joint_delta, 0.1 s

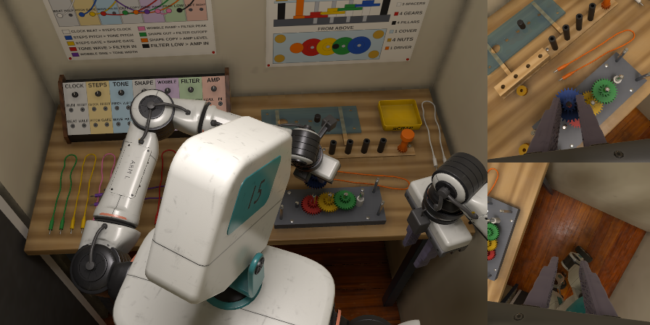R joints 138 72 -98 126 -54 111 -64, 280 -300 268, 0 0 -100, -83 -56 0, 36. L joints 107 6 -100 95 83 -75 77, 489 -67 133, 39 -10 -92, -24 -97 0, 26. Torso joints 362. Base. Camera -210 -135 1178, 54 20 -82, 30 -95 -3

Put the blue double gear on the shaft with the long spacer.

R499502499502498498499500 L481433514413505524400474 T502 B500500500
